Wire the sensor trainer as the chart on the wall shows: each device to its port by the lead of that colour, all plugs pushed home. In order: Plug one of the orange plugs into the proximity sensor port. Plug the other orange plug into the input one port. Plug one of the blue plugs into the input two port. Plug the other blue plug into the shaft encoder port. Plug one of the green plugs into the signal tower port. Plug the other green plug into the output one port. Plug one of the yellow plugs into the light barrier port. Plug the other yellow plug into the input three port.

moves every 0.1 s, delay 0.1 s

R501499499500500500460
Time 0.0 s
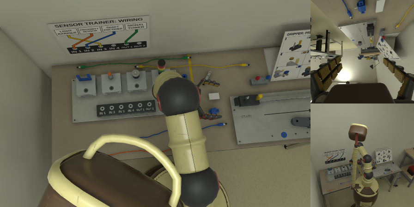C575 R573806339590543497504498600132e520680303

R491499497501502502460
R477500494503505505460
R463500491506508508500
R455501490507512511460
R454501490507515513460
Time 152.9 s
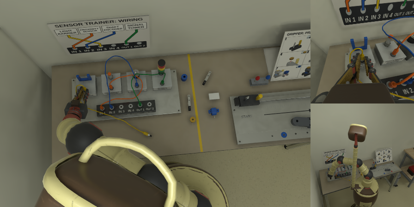C575 R415845359503562578600501496013e456710280

R504511498
R504510498
R505512497
R501498499500500500500
R501498499498500500500
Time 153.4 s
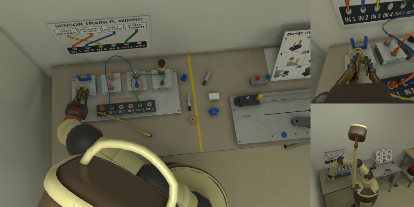C575 R415847359503561579600501496013e455712280

hold
hold
hold
hold
R502502498498500500500
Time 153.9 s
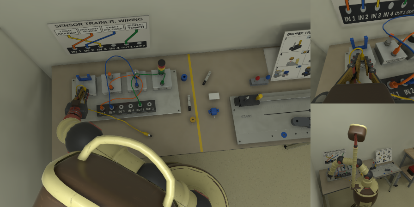C575 R415847360503562578600501496013e456711280

R503505497
R503504498
R502502498
R502501498
hold
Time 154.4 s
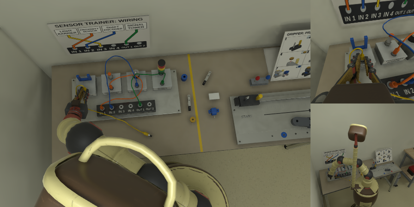C575 R415847360503563578600501496013e456711280

hold
R501498499500500500500
hold
hold
hold
R501498499500500500518
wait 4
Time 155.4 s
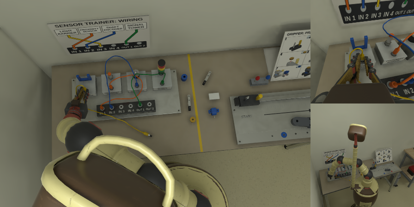C575 R415847360503563577600501496013e456710280

hold
hold
hold
R501494495
R500486486499500500500
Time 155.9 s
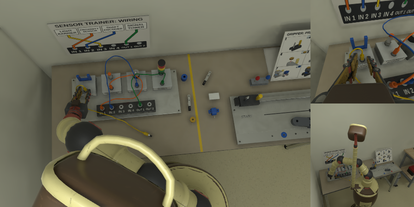C575 R415847360503563577600501496031e456710280

R500475476
R501465467
R503462463499498500500
R507463463497494500500
R513468468494490499500
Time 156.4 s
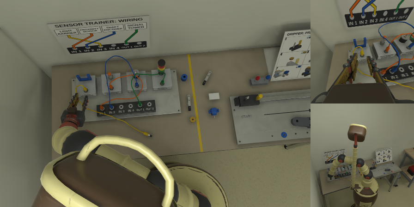C575 R416833345501565576600501498031e458697272

R519473473490487499500
R523478477488486499500
R527483479486486500500
R531487481485486499500
R534490484485486499500
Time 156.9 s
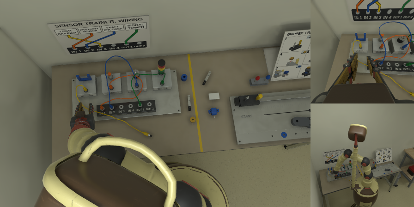C575 R426821333484577561598503522031e475676266

R535493486484487499500
R536496487484488498500
R535498488484488497500
R535502489484488496500
R534505490484488495500
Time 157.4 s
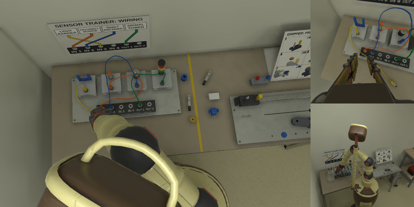C575 R443819326476591534590509542031e495665269

R531507492485489494500
R530509492486489493500
R529511492487488492500
R531512492487487491500
R531512493487487490500
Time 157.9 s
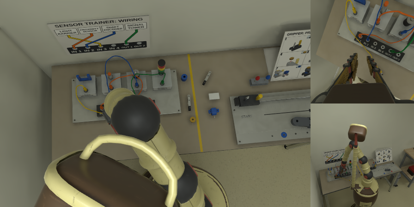C575 R458823323482598506581511558031e495659284

R530512494488488490500
R528512495489488489500
R526512495490487488500
R524512496490487487500
R523513496491487487500
